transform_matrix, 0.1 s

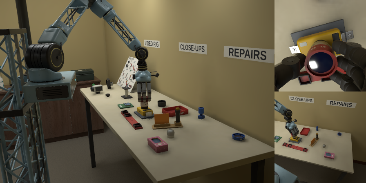R 575 311 117, 0 0 -100, -11 -99 0, 51, tips 0 -36 176, 30 28 177, 0 37 179, -30 29 177. Base. Camera 308 -1366 564, 13 96 -23, 99 -15 -6
matrix: 0.994 -0.109 0.000 0.575 -0.109 -0.994 0.003 0.311 0.000 -0.003 -1.000 0.117; gripper: 0.051; thumb: 0.000 -0.036 0.176; index: 0.030 0.028 0.177; middle: 0.000 0.037 0.179; ring: -0.030 0.029 0.177
base: 0.000 0.000 0.000

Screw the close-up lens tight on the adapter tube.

matrix: 0.953 -0.304 0.000 0.575 -0.304 -0.953 0.003 0.310 -0.001 -0.003 -1.000 0.116; gripper: 0.036; thumb: 0.000 -0.026 0.174; middle: 0.000 0.027 0.177
